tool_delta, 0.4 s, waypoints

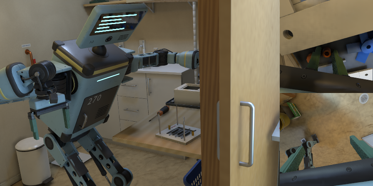R -333 370 973, 0 100 0, -70 0 -71, 110. L 400 519 1819, -1 100 0, -45 -1 89, 27. Base. Camera 542, -2 26 97, 100 7 0

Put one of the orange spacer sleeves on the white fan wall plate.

L500500496500500500473 B500500500
